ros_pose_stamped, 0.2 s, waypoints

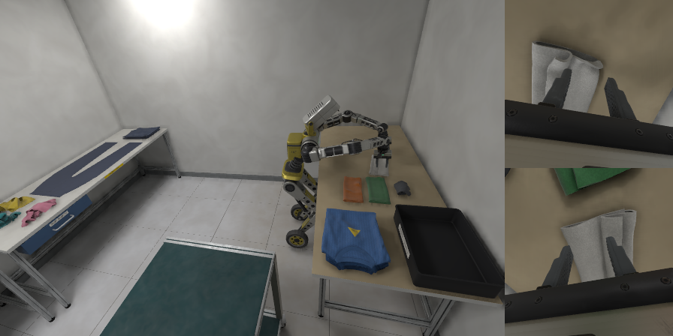R 562 -59 878, 10 0 -100, -98 16 -10, 50. L 613 153 878, 20 0 -98, 97 -16 20, 50. Base. Camera 147 -1687 1913, -29 79 -54, 96 26 -13
right_pose: {position: {x: 0.5623, y: -0.0586, z: 0.8784}, orientation: {x: -0.648, y: 0.760, z: -0.032, w: 0.036}}
right_gripper: {position: 0.0499}
left_pose: {position: {x: 0.6128, y: 0.1532, z: 0.8775}, orientation: {x: 0.757, y: 0.645, z: 0.078, w: 0.066}}
left_gripper: {position: 0.0497}
base: {forward: 0.0000, left: 0.0000, turn_left: 0.000}

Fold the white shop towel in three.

right_pose: {position: {x: 0.5632, y: -0.0585, z: 0.8794}, orientation: {x: -0.648, y: 0.760, z: -0.034, w: 0.038}}
left_pose: {position: {x: 0.6147, y: 0.1531, z: 0.8795}, orientation: {x: 0.756, y: 0.646, z: 0.079, w: 0.068}}
base: {forward: -0.0001, left: -0.0001, turn_left: 0.000}
